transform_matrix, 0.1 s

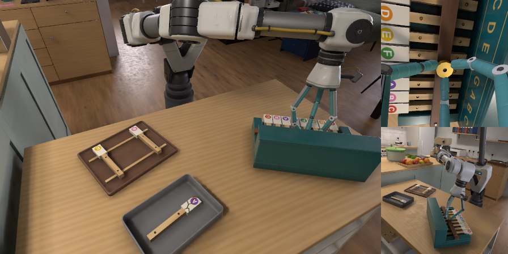R 689 156 72, 16 -11 -98, 55 -82 18, 22, tips 0 -18 199, 16 9 199, -15 9 199. Base. Camera 1036 -367 536, -70 29 -65, 39 92 0
matrix: 0.822 0.547 0.158 0.689 0.565 -0.818 -0.105 0.156 0.072 0.176 -0.982 0.072; gripper: 0.022; thumb: 0.000 -0.018 0.199; index: 0.016 0.009 0.199; middle: -0.015 0.009 0.199
base: 0.000 0.000 0.000

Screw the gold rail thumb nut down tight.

matrix: 0.979 -0.123 0.164 0.689 -0.106 -0.989 -0.106 0.156 0.175 0.086 -0.981 0.072; gripper: 0.008; thumb: 0.000 -0.011 0.197; index: 0.004 0.003 0.195; middle: -0.007 0.004 0.197
